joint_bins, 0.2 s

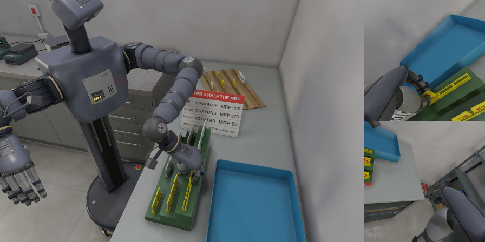R joints 116 94 -81 137 85 -93 52, 369 -360 1155, 0 0 -100, 98 -17 0, 96, tips 15 -12 123, 21 106 124, 4 106 125, -13 107 122, -28 104 102. L joints 96 6 -101 80 60 -92 103, 607 -3 1008, 1 6 -100, -88 -47 -4, 2, tips 15 -38 125, 24 -55 125, 7 -55 126, -10 -43 56, -22 -42 51. Torso joints 712. Base. Camera 884 -344 1641, -51 55 -66, 74 67 -1

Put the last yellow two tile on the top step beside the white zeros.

128 128 128 128 128 128 128 255 128 128 128 128 128 128 128 128 128 128 128 128 128 128 128 128 128 128 128 128 128 128 21 128 131 128 128 126 128 128 126 128 128 128 128 128 128 128 128 128 128 128
